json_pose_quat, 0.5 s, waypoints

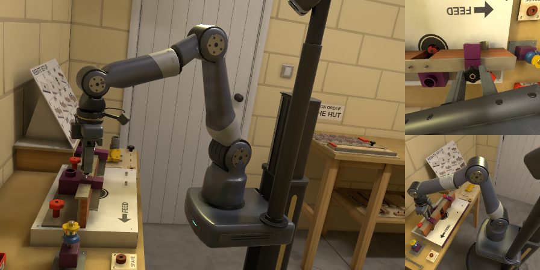R 510 109 173, 0 0 -100, -14 99 0, 26. Base. Camera 540 1042 542, -33 -91 -26, -94 30 15
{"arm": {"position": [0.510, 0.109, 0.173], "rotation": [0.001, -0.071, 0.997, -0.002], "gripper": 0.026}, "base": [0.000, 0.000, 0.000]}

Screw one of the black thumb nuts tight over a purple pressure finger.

{"arm": {"position": [0.510, 0.108, 0.164], "gripper": 0.019}}
